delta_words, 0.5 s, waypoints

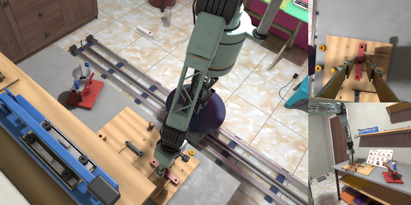R 137 1208 510, 0 100 0, -65 0 -76, 48. Camera 1262, 6 80 59, 100 -7 0

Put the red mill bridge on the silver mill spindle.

R right 1 down 15 tipaway 0
